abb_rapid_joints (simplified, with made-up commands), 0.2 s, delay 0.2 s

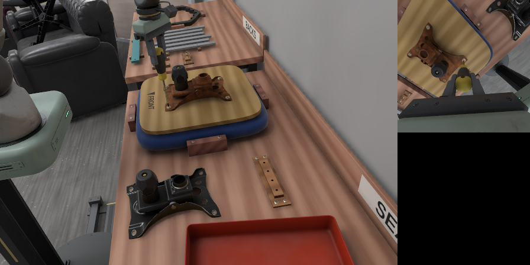R joints 8 21 35 116 -16 48 -102, 449 161 259, 0 0 -100, -67 -75 0, 31. Torso joints 559. Base. Camera 492 -770 624, 4 81 -58, 99 -13 -11
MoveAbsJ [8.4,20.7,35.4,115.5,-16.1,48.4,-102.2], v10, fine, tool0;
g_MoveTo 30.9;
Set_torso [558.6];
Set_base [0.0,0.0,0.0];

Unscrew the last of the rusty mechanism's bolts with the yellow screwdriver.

MoveAbsJ [18.8,24.3,48.4,115.9,-23.9,49.8,-150.3], v300, fine, tool0;
g_MoveTo 21.4;
Set_base [0.0,-0.2,0.0];
